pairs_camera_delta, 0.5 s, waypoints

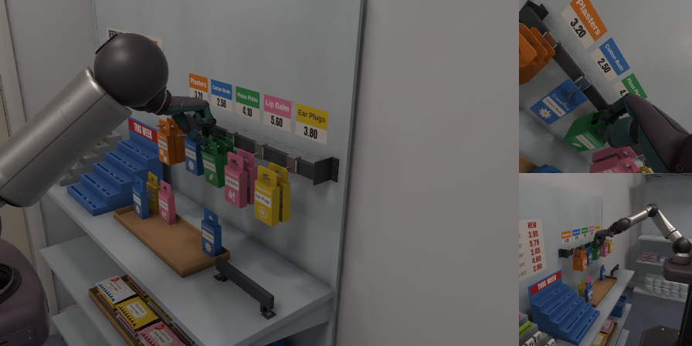R -128 -79 1140, 43 82 37, 66 -57 49, 0, tips 14 39 124, 23 53 125, 6 53 126, -10 43 56, -22 42 51. Base. Camera 642, 1 -93 -37

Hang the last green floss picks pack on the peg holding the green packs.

position x=+0 y=+0 z=+0 rotation rx=-0.2 ry=-0.2 rz=+0.5 grip=+8 thumb thumb_x=+0 thumb_y=-5 thumb_z=+0 index index_x=+0 index_y=+4 index_z=+0 middle middle_x=+0 middle_y=+6 middle_z=+0 ring ring_x=+0 ring_y=-1 ring_z=+1 little little_x=+1 little_y=-1 little_z=+1
